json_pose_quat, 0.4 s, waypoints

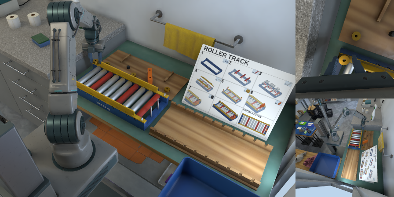R 541 323 79, 0 1 -100, 42 -91 0, 40. Base. Camera -247 -539 912, 59 39 -70, 56 -83 1
{"arm": {"position": [0.541, 0.323, 0.079], "rotation": [0.003, -0.977, -0.215, -0.002], "gripper": 0.040}, "base": [0.000, 0.000, 0.000]}

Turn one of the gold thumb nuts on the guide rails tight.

{"arm": {"position": [0.541, 0.322, 0.079], "rotation": [0.003, -0.760, -0.649, -0.001]}, "base": [0.000, 0.000, -0.001]}
